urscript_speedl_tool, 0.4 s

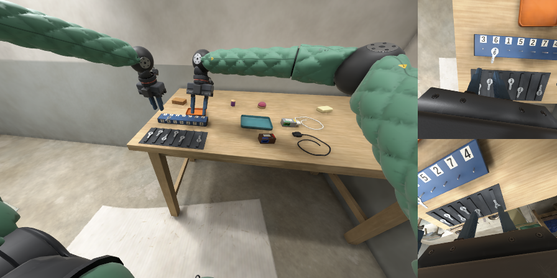R -48 296 581, -11 93 -36, 95 0 -30, 45. L -244 293 624, 4 99 15, 95 1 -31, 26. Camera 405, 0 62 79, 100 0 0

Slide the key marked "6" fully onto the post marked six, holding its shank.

speedl(in_tool([0.000, 0.000, 0.000, 0.00, 0.00, 0.00]), a=5) # right
rq_move(151) # right
speedl(in_tool([-0.022, -0.053, -0.106, 0.00, 0.00, 0.00]), a=5) # left
rq_move(195) # left
